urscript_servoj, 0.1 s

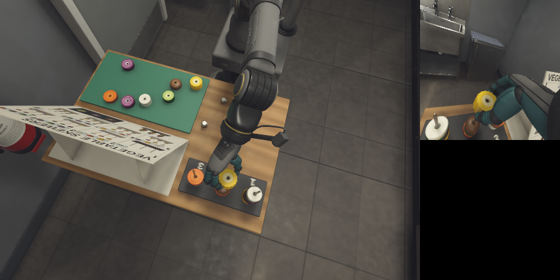R joints -15 35 -7 60 -14 46 62, 675 98 190, 24 31 -92, 80 -60 0, 39, tips 12 11 104, 18 63 105, 3 62 106. Torso joints 448. Base. Camera 771 81 690, -33 -10 -94, -32 95 1
servoj([-0.2618, 0.6039, -0.1191, 1.0395, -0.2418, 0.8053, 1.0743])
rq_move(132)
set_thumb([0.012, 0.011, 0.104])
set_index([0.018, 0.063, 0.105])
set_middle([0.003, 0.062, 0.106])
set_torso([0.448])
set_base([0.000, 0.000, 0.0000])

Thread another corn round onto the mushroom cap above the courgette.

servoj([-0.2693, 0.6040, -0.1270, 1.0911, -0.2504, 0.7567, 1.0925])
rq_move(178)
set_thumb([0.013, 0.025, 0.102])
set_index([0.017, 0.055, 0.104])
set_middle([0.003, 0.056, 0.104])
set_base([0.000, 0.000, 0.0001])
